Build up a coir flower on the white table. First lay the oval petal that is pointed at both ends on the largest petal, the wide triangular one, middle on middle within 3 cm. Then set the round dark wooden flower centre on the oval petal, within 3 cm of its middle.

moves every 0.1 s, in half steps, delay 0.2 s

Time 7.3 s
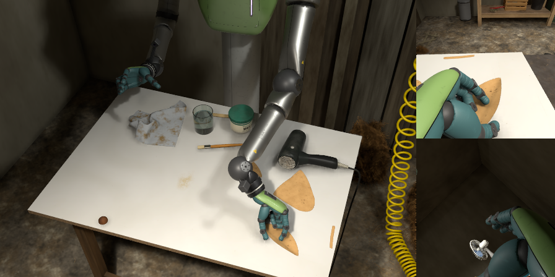C545 R434751570536482408411463473096t515488623i521606624m504606625r487607622l472604602e448771703 L536813463494581441401502512014t516474625i515432625m506457574r490460566l479461560e553755566

Li500505500
Lt499495500i500505500
Lt500495500i500505500
Lt499495500i500505500
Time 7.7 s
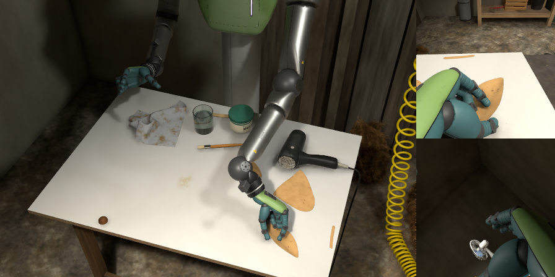C545 R434751570536482408411463473096t515488623i521606624m504606625r487607622l472604602e448771703 L536813463494581441401502512007t515469625i516437625m506457574r490460566l479461560e553755566

Lt500495500i501505500
Lt500494500i501506500
Lt500494500i501506500
Lt499494500i500506500
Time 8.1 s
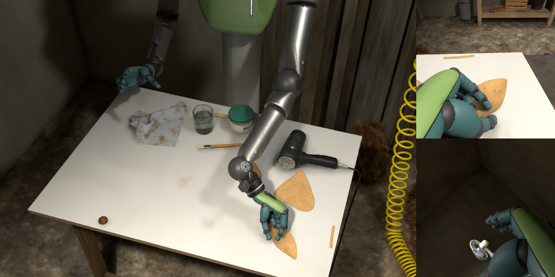C545 R434751570536482408411463473096t515488623i521606624m504606625r487607622l472604602e448771703 L536813463494581441401502512000t515464625i516442626m506457574r490460566l479461560e553755566

Lt499493499i500507499
Lt499493499i501508498
Lt500494498i501506498
Lt500490496i502511496m500500499r500500499l500500499
